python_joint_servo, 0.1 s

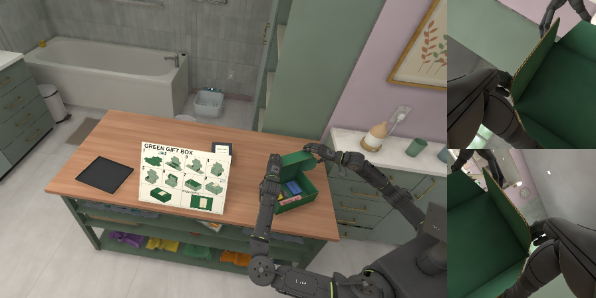R joints 62 33 -44 101 47 -45 3, 644 -57 220, 65 28 -71, 45 61 65, 81, tips 11 -13 101, 17 92 102, 3 92 104, -10 90 102, -24 88 86. L joints 70 52 -55 98 77 -30 -13, 648 160 218, 63 -30 -71, -43 62 -65, 81, tips 11 14 100, 18 -92 102, 4 -92 103, -10 -90 102, -23 -88 86. Torso joints 609. Base. Camera 71 751 1074, 63 -35 -70, -41 -91 8
right.servo_j([1.081, 0.573, -0.761, 1.769, 0.819, -0.783, 0.057])
right.gripper.move(0.081)
right.move_thumb(0.011, -0.013, 0.101)
right.move_index(0.017, 0.092, 0.102)
right.move_middle(0.003, 0.092, 0.104)
right.move_ring(-0.010, 0.090, 0.102)
right.move_little(-0.024, 0.088, 0.086)
left.servo_j([1.221, 0.912, -0.967, 1.712, 1.336, -0.521, -0.219])
left.gripper.move(0.081)
left.move_thumb(0.011, 0.014, 0.100)
left.move_index(0.018, -0.092, 0.102)
left.move_middle(0.004, -0.092, 0.103)
left.move_ring(-0.010, -0.090, 0.102)
left.move_little(-0.023, -0.088, 0.086)
torso.move(0.609)
base.move(0.000, 0.000, 0.000)

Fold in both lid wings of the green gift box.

right.servo_j([1.083, 0.503, -0.723, 1.789, 0.663, -0.958, 0.293])
right.move_thumb(0.012, -0.011, 0.102)
right.move_index(0.017, 0.091, 0.103)
right.move_middle(0.003, 0.091, 0.104)
right.move_ring(-0.010, 0.089, 0.103)
left.servo_j([1.236, 0.883, -0.949, 1.754, 1.079, -0.644, 0.172])
left.move_thumb(0.012, 0.010, 0.102)
left.move_index(0.018, -0.089, 0.103)
left.move_middle(0.004, -0.090, 0.104)
left.move_ring(-0.010, -0.088, 0.102)
left.move_little(-0.023, -0.087, 0.086)
